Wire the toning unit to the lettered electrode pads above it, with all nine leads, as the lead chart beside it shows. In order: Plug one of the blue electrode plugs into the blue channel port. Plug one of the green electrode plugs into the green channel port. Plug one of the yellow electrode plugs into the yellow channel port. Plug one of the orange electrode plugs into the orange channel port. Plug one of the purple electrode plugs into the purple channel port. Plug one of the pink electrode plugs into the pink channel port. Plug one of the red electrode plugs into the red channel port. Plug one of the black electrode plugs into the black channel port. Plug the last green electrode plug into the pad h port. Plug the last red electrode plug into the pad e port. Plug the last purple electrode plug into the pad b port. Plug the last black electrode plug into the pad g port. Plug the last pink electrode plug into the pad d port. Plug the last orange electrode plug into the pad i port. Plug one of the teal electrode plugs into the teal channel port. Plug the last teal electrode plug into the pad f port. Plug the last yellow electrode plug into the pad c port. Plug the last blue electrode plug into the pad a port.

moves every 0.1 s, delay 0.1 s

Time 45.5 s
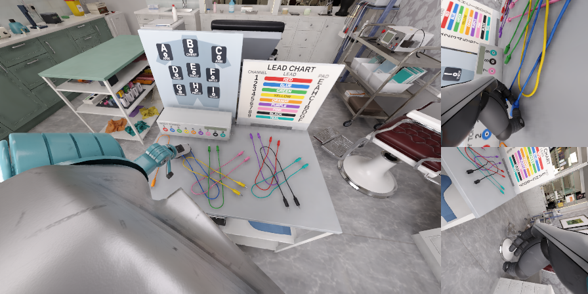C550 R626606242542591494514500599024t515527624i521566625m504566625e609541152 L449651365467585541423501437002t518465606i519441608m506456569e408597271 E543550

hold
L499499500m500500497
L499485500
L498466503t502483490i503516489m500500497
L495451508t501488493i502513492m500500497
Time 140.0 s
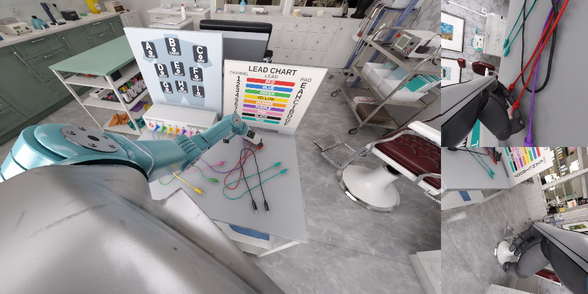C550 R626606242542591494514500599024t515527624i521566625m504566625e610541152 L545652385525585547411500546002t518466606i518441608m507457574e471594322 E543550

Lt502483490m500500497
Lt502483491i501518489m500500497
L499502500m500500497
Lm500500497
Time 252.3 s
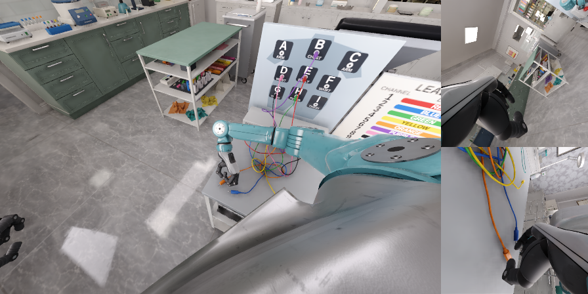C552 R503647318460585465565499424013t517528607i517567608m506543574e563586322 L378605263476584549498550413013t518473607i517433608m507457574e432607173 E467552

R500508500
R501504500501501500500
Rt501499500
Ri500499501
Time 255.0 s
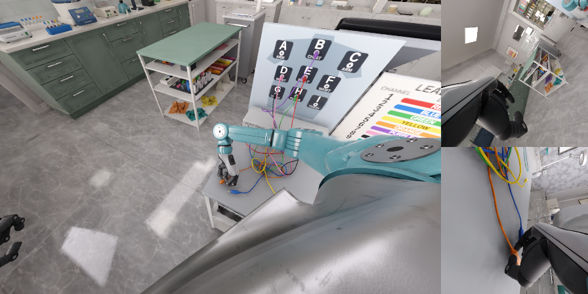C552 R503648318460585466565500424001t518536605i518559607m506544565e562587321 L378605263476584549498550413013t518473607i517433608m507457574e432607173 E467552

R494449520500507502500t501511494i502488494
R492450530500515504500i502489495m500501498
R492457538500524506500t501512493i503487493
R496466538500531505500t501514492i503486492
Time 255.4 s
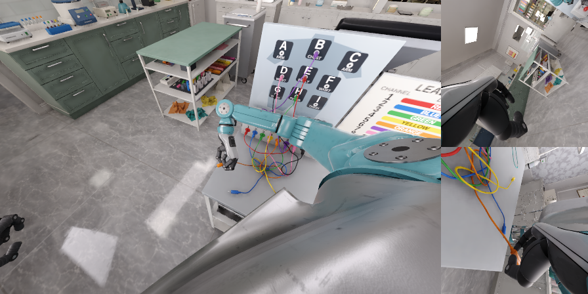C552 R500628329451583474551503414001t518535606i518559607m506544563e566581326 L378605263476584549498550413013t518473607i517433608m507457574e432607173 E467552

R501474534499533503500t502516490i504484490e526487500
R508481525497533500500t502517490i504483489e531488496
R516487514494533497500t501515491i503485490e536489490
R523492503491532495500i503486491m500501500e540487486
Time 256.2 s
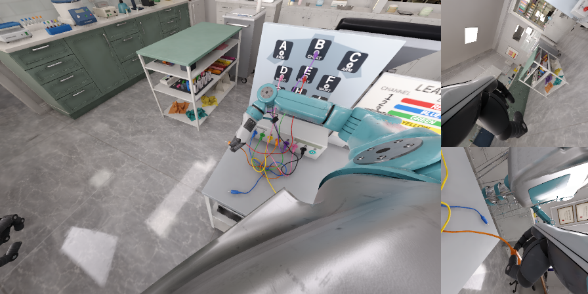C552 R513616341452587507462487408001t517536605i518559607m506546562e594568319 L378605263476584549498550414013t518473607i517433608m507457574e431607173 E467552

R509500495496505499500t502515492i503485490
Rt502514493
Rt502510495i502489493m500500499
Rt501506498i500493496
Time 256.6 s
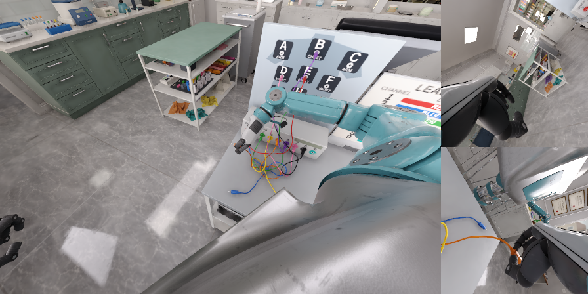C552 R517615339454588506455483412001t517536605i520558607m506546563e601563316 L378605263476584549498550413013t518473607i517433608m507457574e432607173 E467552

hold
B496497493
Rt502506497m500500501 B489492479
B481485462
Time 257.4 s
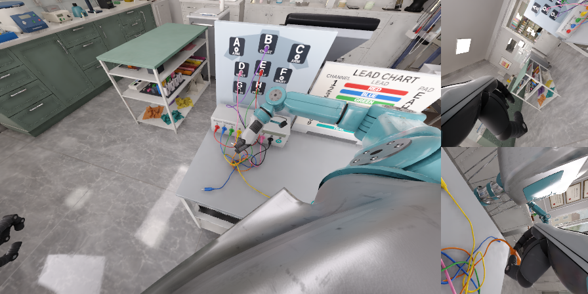C552 R517616339454588506455483412002t518535606i518559607m506546562e596563319 L378605263476584549498550413013t518473607i517433608m507457574e430607171 E467552

B470478442
B476482453
B483487467
B492494483
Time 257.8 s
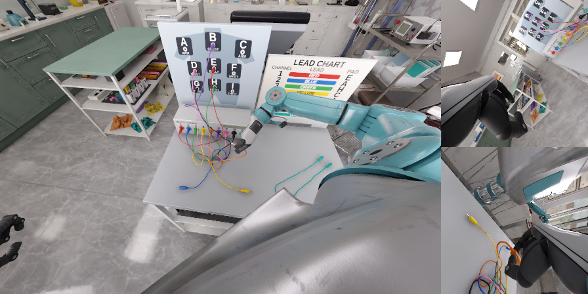C552 R516616339453588506455483412002t518535606i518559607m506546562e597563317 L378605263475584549498550413013t518473607i517433608m507457574e430607172 E467552

hold
hold
hold
hold
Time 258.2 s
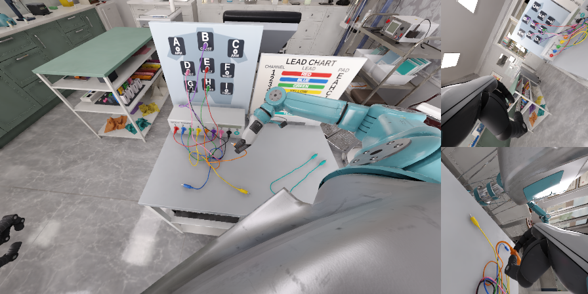C552 R517616339454588506455483412002t518535606i518559607m506546562e601563316 L379605263476584549498550413013t518473607i517433608m507457574e432607173 E467552

hold
hold
R499499502500501500500
R497497513498509500500
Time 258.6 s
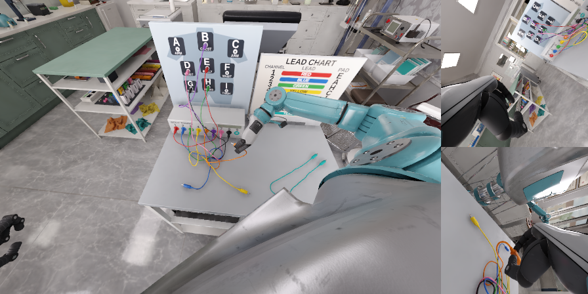C552 R517616339454588506455483412002t518535606i518559607m506546562e601564316 L378605263476584549498550413013t518473607i517433608m507457574e432607173 E467552

R494495526497517500500t500506497i502492495
R492492538496523500500
R490490546495526501500
R490490551495526501500t500508497i501491495
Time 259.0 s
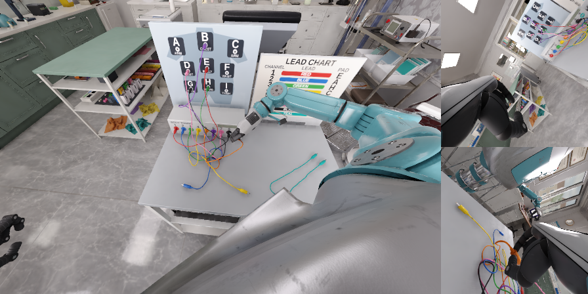C552 R514613352457589514433479429002t517535606i519558607m506546562e599564317 L378605263476584549498550413013t518473607i517433608m507457574e432607173 E467552

R489490553496524501500t501510496i502490494
R489490554497523502500t501512495i502488493
R490491553497523502500t502513493i503486491e481503512
R490492554498524502500t502515492i502485489e480501513
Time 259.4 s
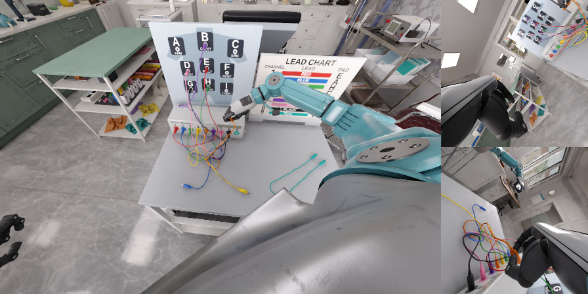C552 R509609375461589523413473458002t517535606i519558607m506546562e592568321 L378605263476584549498550413013t518473607i517433608m507457574e432607173 E467552

R491492554498524503500t502517491i504483488e478501513
R492493551498524503500
R494495547498523503500t502518491i504482488
R496498540499518502500
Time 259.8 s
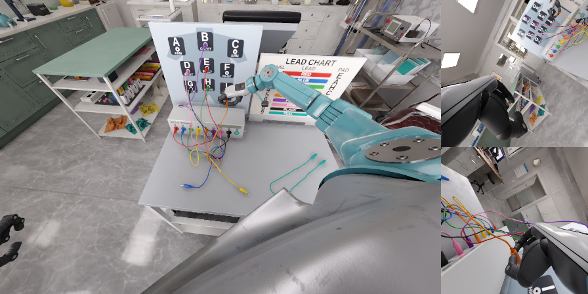C552 R506606398467589531406468491001t517535606i518558607m506546562e582569327 L378605263476584549498550413013t518473607i517433608m507457574e432607173 E467552

R498499532500512501500
R499500518
R500500506501502500500
Rt502516492i504483489
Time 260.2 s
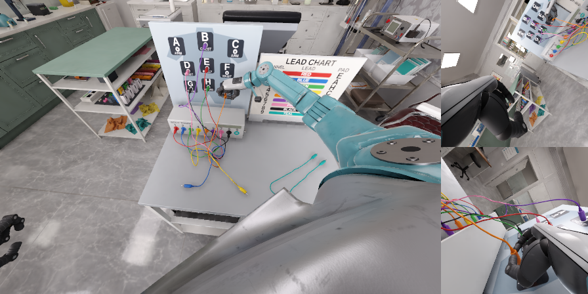C552 R505605409470589535406466506001t517536606i518559607m506546562e574568330 L378605263476584549498550413013t518473607i517433608m507457574e432607173 E467552

Rt501512494i503486491m500500499
Rt500507497i502490494
hold
hold
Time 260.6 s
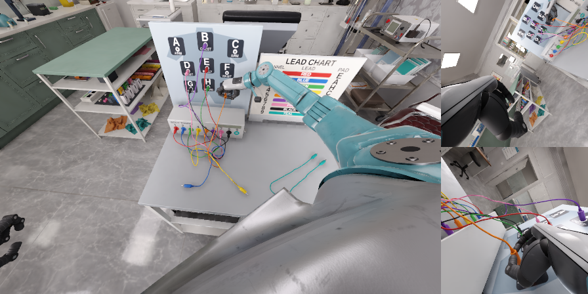C552 R505605409470589536406466506002t517535606i518558607m506546562e574568330 L378605263476584549498550413013t518473607i517433608m507457574e432607173 E467552

R499500500i502491494m500500501
hold
hold
hold
R502499503
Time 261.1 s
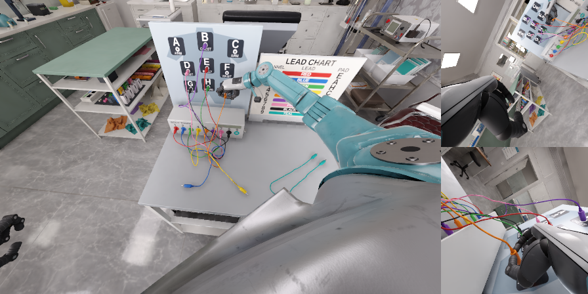C552 R505605409470589536406466506002t517535606i518558607m506546562e574568330 L378605263476584549498550413013t518473607i517433608m507457574e432607173 E467552

R503498506
R502498506
R501499505
R501500505
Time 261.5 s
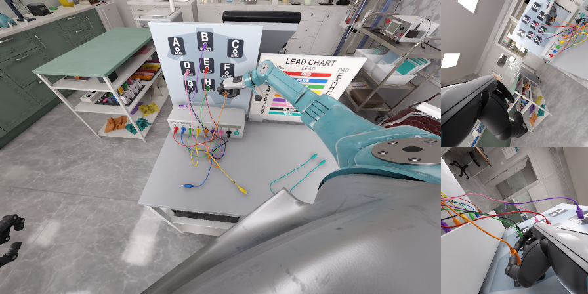C552 R505605411470589536406466506002t517535606i518558607m506546563e572568331 L378605263476584549498550413013t518473607i517433608m507457574e432607173 E467552

R500500505
hold
R499500502
R499501502
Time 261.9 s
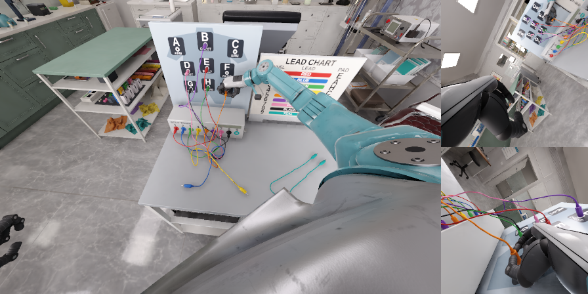C552 R505605413470589536406466506002t517535606i518558607m506546563e570567332 L378605263476584549498550413013t518473607i517433608m507457574e432607173 E467552

R498501502
Rt501509496i502489493
R499501502t501511495i503487492
R500501502502501500500t501513494i503486491
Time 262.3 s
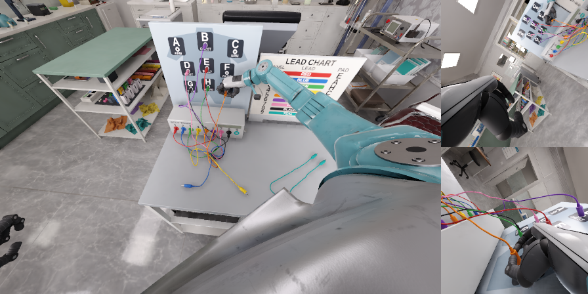C552 R505605413470589536406466506002t517535606i518558607m506546563e569567332 L378605263476584549498550413013t518473607i517433608m507457574e431607173 E467552

R502500503503502500500t501515493i503484490
R503500504504502500500t501517491i504483488
R503500505504502500500t501518491
Ri503482488
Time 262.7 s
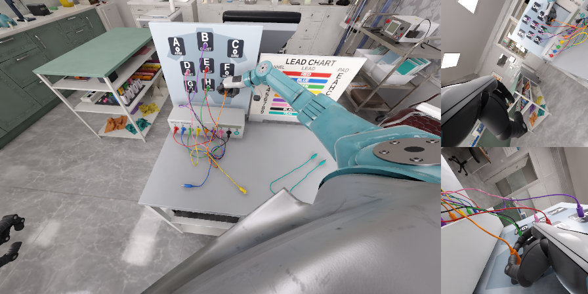C552 R505605414471587540406466506001t518535606i519558607m506546563e570568332 L378605263476584549498550414013t518473607i517433608m507457574e432607173 E467552

R501500503501501500500
hold
hold
R504500506
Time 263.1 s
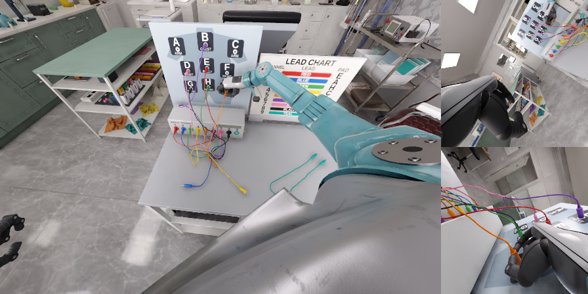C552 R505605414471586542406466506001t518535606i519558607m506546563e571569331 L378605263476584549498550414013t518473607i517433608m507457574e432607173 E467552

R507501508
R506500510
R506500511
R506500513t502518489i503483489
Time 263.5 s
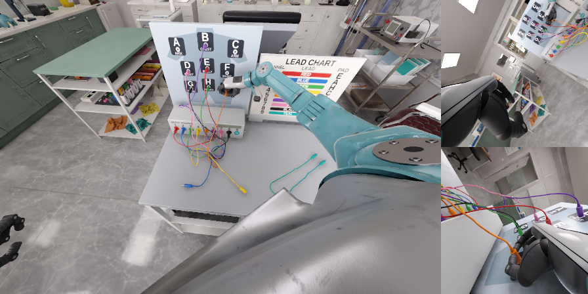C552 R506605416471586541406466506001t518536605i519558607m506546563e569569332 L378605263476584549498550414013t518473607i517433608m507457574e432607173 E467552

R505501511
R505500510
hold
R505500509
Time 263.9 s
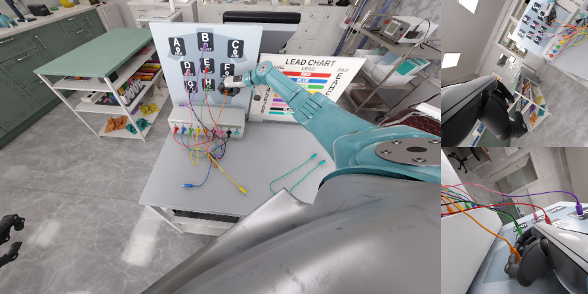C552 R506605417471586541406466506000t519537605i519559607m506546563e567568333 L378605263476584549498550414013t518473607i517433608m507457574e432607174 E467552

hold
hold
hold
Re493503500
Re489507499
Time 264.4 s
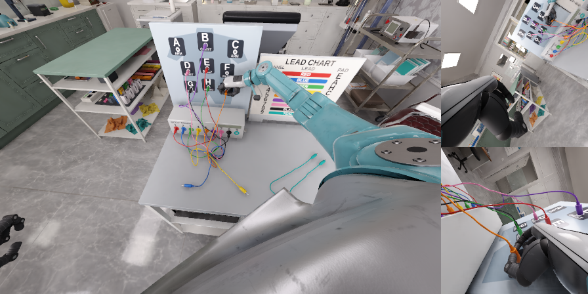C552 R506605417471586542406466506000t520537605i519559607m506546563e567568333 L378605263476584549498550414013t518473607i517433608m507457574e432607174 E467552

Re488507499
Re488506500
R504500507t500512494i502487493e490505499
R502500503t500504498i500496498e497506497
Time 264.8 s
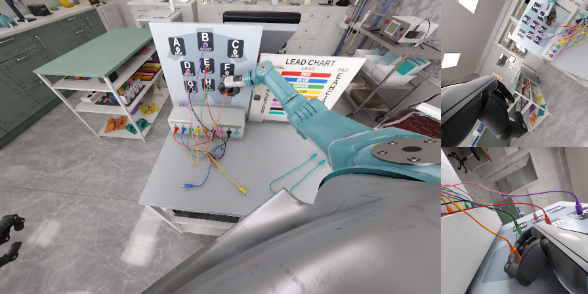C552 R506605418471586542406466506000t520537604i520559607m506546563e564572332 L378605263476584549498550414013t518473607i517433608m507457574e432607174 E467552

R499501498t500499500i499500500
R498502497t499499500i497501500
R499500498t500498501i499501499
R500500499t500498500i499502499
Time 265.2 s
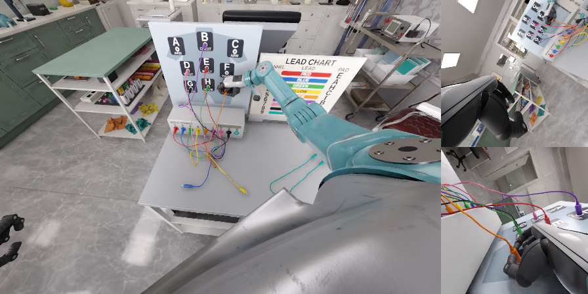C552 R506605416472586542406466507003t520535605i520561608m506546563e564574330 L378605263476584549498550413013t518473607i517433608m507457574e431607173 E467552

R501499499t499494501i499506499m500499502
R503492496t498493501i498506500m500499505
R506485491m500500506
R512480482i499501500m500500506
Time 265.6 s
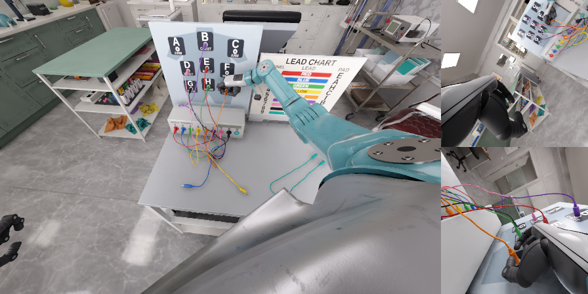C552 R507603415472586542406466507012t519529606i518567607m506544566e565575330 L378605263476584549498550413013t518473607i517433608m507457574e432607173 E467552

R518480473500501501500t499499500m500500506
R525486466502504506500t499500500i500499500m500499505
R529491462503507512500
R529496461505509516500e545522448
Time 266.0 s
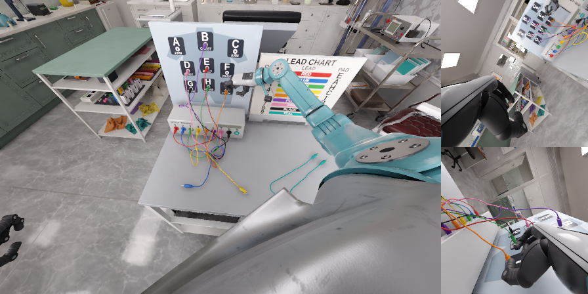C552 R515595403469583545409460510013t518527606i518567607m506544573e581578322 L378605263476584549498550413013t518473607i517433608m507457574e431607173 E467552

R529500464506511517500m500500501e531529441
R531503465507513518500e519534435
R537506462508515519500
R544510457509517518500
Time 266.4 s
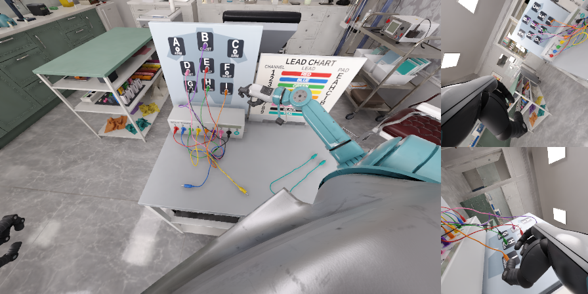C552 R528595387458569559425437519013t517527606i518567607m506544574e596589297 L378605263476584549498550413013t518473607i517433608m507457574e432607173 E467552

R548513456509518516500
R549514457508517513500
R549516460507516509500
R550518462505515506500
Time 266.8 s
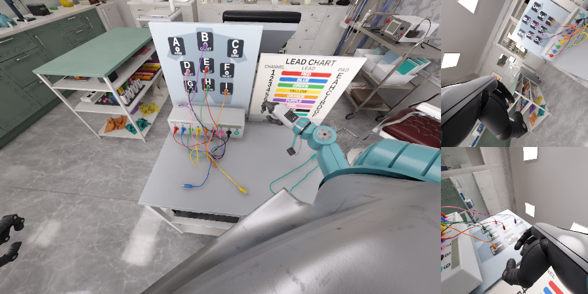C552 R548599369462552577446420527013t517527606i518567607m506544574e589603262 L378605263476584549498550413013t518473607i517433608m507457574e432607173 E467552

R551519465503514503500
R551520468501514499500e479497463
R552521471498514495500e491492469
R553521474495513492500e498491475
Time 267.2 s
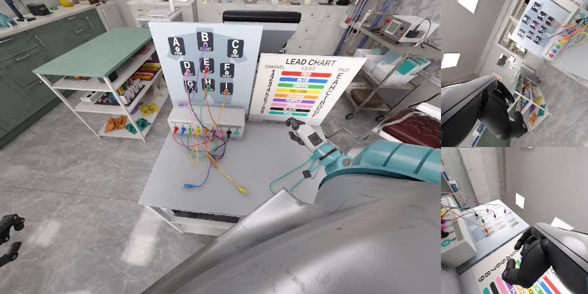C552 R570606355478548585453418534013t517527606i518567607m506544574e576605241 L378605263476584549498550413013t518473607i517433608m507457574e432607173 E467552

R554522478490512489500e507489481
R553523483485511485500
R551523488481510482500
R547523491477510481500
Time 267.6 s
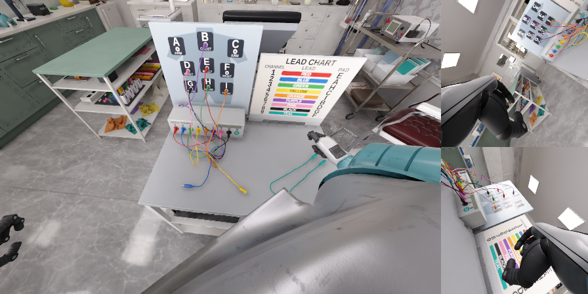C552 R594616346502564577447436555013t517527606i518567607m506544574e580600232 L378605263476584549498550413013t518473607i517433608m507457574e432607173 E467552

R539522495475509480500
R531520499474508481500e543468509
R525520501474507482500e524489521
R523521502475508483500
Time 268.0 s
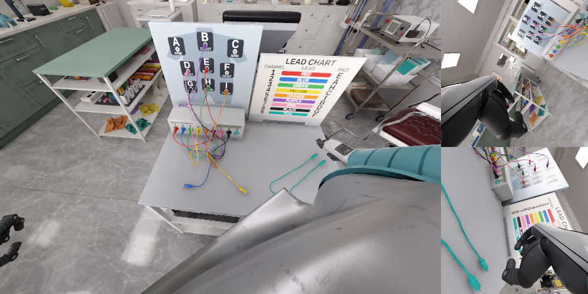C552 R611626343531582547442477578013t517527606i518567607m506544574e600585232 L378605263476584549498550413013t518473607i517433608m507457574e431607173 E467552

R520525501484506489500
R516528499
R509519498
R503506500499500500500
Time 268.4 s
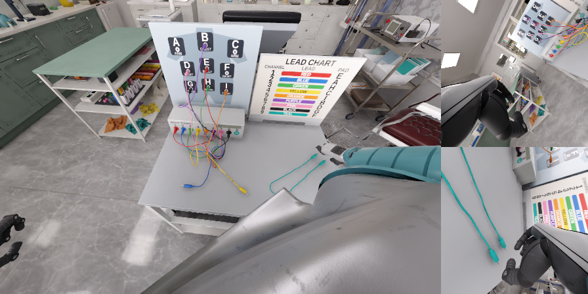C552 R620637343544585529445500584013t517527606i518567607m506544574e603586240 L378605263476584549498550413013t518473607i517433608m507457574e432607173 E467552

hold
R499500500500500500500
R500502499
R504513496500499500500
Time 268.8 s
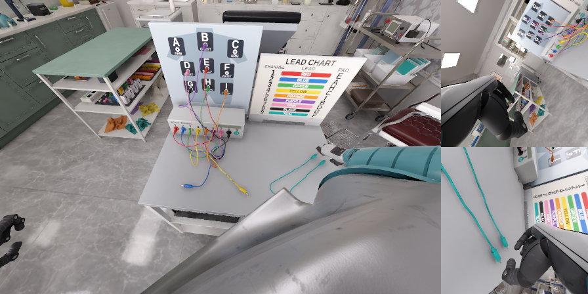C552 R620638343544585529445500584013t517527606i518567607m506544574e603586240 L378605263476584549498550413013t518473607i517433608m507457574e432607173 E467552

R507525493500498500500
R506524494
R502517498
R498511503
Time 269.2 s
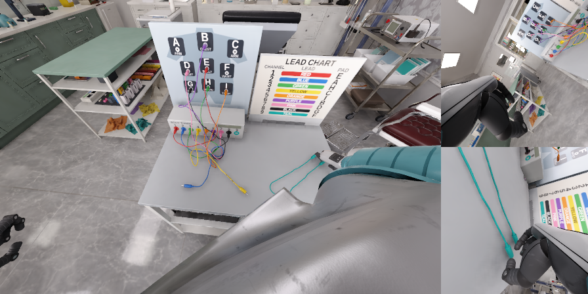C552 R622646341544585530444500583013t517527606i518567607m506544574e603586240 L378605263476584549498550413013t518473607i517433608m507457574e431607173 E467552

R497508505
R497506504
R498506502
R499505501
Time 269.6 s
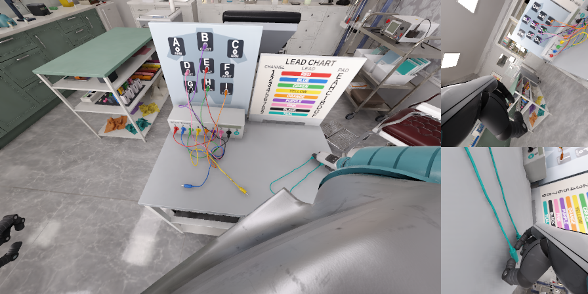C552 R621650342544585530444500583013t517527606i518567607m506544574e603588242 L378605263476584549498550413013t518473607i517433608m507457574e432607173 E467552

R500504501
R500504500
hold
Ri499501502
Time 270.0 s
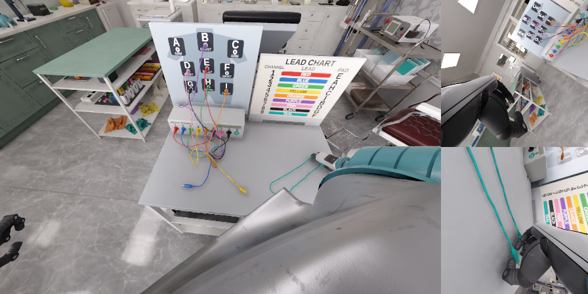C552 R621651343544585530444500583012t517528606i518566607m506544574e602589243 L378605263476584549498550413013t518473607i517433608m507457574e432607173 E467552

hold
Rt501502501i500499502
Rt501504500i500496501
Rt501505500
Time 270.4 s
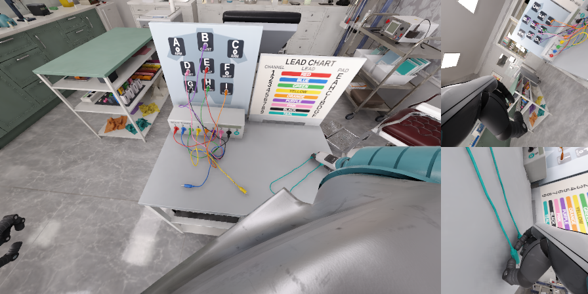C552 R621651343544585530444500583011t517528606i518565607m506544574e602589243 L378605263476584549498550413013t518473607i517433608m507457574e432607173 E467552

Ri501496500
Ri500496500
Rt500502501i500496501
Ri500496501
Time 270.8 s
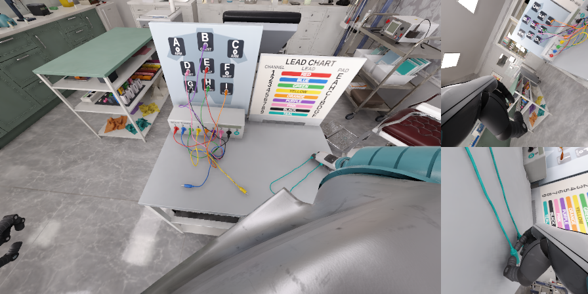C552 R621651343544585530444500583004t517533606i518561607m506544574e602589243 L378605263476584549498550413013t518473607i517433608m507457574e432607173 E467552

Rt500502501i500496501
Rt501501499i501497499
Rt502509495i502491495m500500497
Rt502516490i503485490
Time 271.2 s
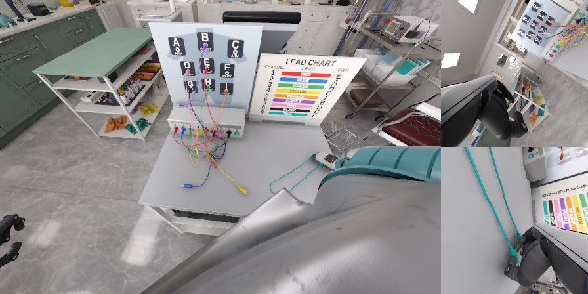C552 R621650343544585530444500583002t517534606i518559607m506544574e602589243 L378605263476584549498550413013t518473607i517433608m507457574e432607173 E467552

Rt502517490i503484490m500500497
Rt502518490i503483490m500500497
Rm500500497
Rm500500497
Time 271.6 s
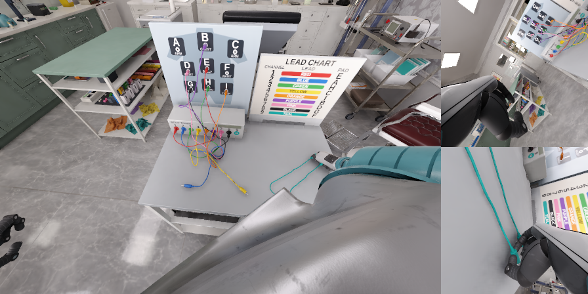C552 R621650343544585530444500583001t518535605i519559607m506544570e602589243 L378605263476584549498550413013t518473607i517433608m507457574e432607173 E467552

Rm500500497
hold
R500502499m500500497
R494489500500499500500
R487473502500498501500m500500497e500498493
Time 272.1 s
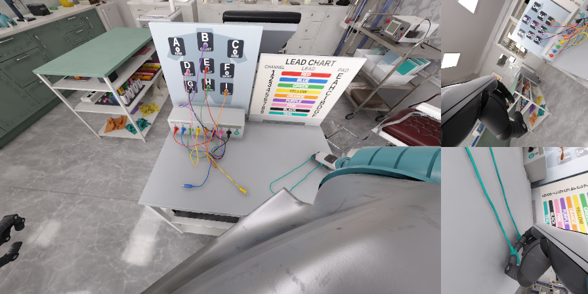C552 R620650343544585530444500583001t517535606i518559607m506544565e602589243 L378605263476584549498550413013t518473607i517433608m507457574e432607173 E467552

R477460505501494503500t502514492i503486492m500501498e506492494
R468456506502489505500t501510495i502489494m500501498e512485497
R462457508502487505500t502512494i503488493
R459460509502487505500t502514493i503486492
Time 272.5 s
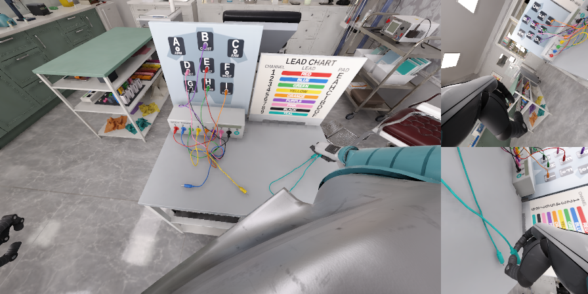C552 R609633345536586536435495576001t518535606i518559607m506545563e605585240 L378605263476584549498550413013t518473607i517433608m507457574e431607173 E467552

R455463511502488506500t502515491i502484490
R452467512501488506500t503517490i500483489
R449473512501488506500
R447479513501488505500t502513493i502486491
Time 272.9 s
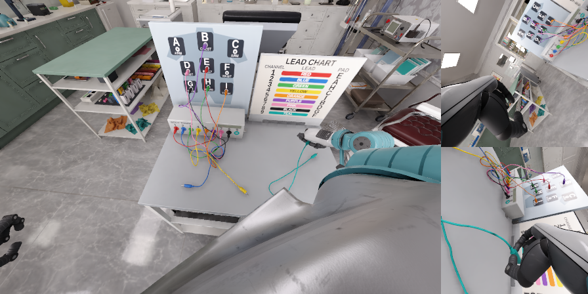C552 R588618350522587543423488562001t518536605i518558607m506545562e609581245 L378605263476584549498550413013t518473607i517433608m507457574e432607173 E467552

R445486514501488505500t502510495i503488493
R444494514500488506500t501508496i501490494
R444503515500488506500t502507497i498491495
R445510515500487506500t502509495i497490493
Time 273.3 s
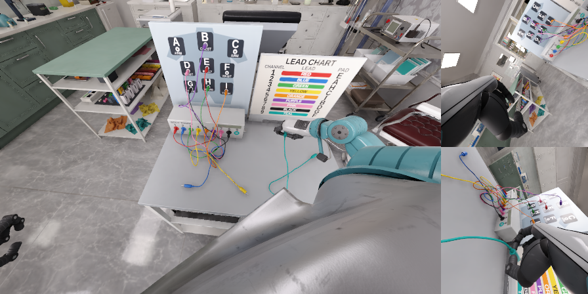C552 R563613356507588546414482548001t517535605i521558608m506545562e611583257 L378605263476584549498550413013t518473607i517433608m507457574e432607173 E467552

R447518515500487506500t503512494i502488493e489513536
R449524515500488506500t502514492i503487491e485514535
R451530516499487506500t502516491i503485490e483512535
R454534516499487506500t502517490i503483489
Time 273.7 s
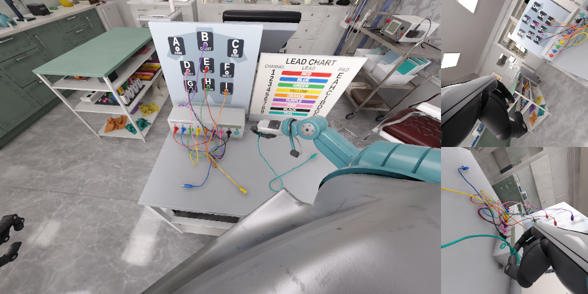C552 R540621362491588546408475531001t518535605i519558607m506545562e606589273 L378605263476584549498550413013t518473607i517433608m507457574e431607173 E467552

R459536516499486506500
R464536515499486506500t502519490i503482488
R473531515499489505500
R481526513499493503500
